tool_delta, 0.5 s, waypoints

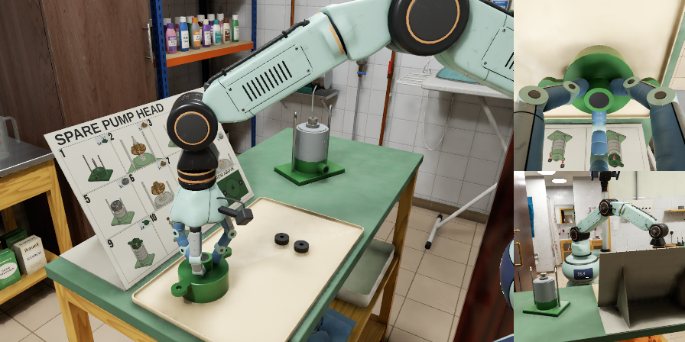R -91 435 576, 1 100 -1, -89 0 -46, 28, tips 0 -22 146, 19 11 146, -19 10 145. Base. Camera 1296, 0 42 91, 100 -1 0

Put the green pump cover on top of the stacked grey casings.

R497495470500500500485t500505498i492495496m505497497 B500500500
